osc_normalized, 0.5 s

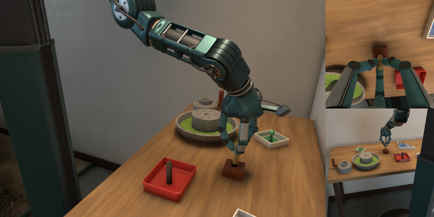R 435 -285 84, 0 0 -100, -97 -26 0, 8, tips 0 -12 151, 12 7 151, -9 5 151. Base. Camera 161 -771 399, 15 92 -37, 99 -17 -1

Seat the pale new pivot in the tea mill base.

[0.006, 0.417, 0.415, 0.001, 0.001, 0.315, 0.54, 0.000, 0.000, 0.000, 0.000, 0.000, 0.000, 0.000, 0.000, 0.000, 0.000, 0.000, 0.000]
